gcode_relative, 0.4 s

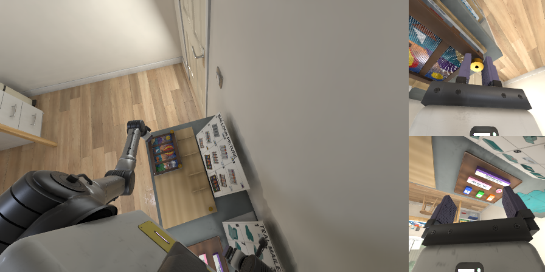R 74 -210 1077, -20 7 -98, -7 -100 -6, 94. L 285 534 879, 0 0 -100, 6 100 0, 24. Base. Camera 206 31 1796, 30 20 -93, 56 -83 0

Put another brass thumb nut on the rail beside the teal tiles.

T2 G91 G1 X-0.2 Y0.2 Z-0.5 A0.0 B0.0 C-5.7 S0.0
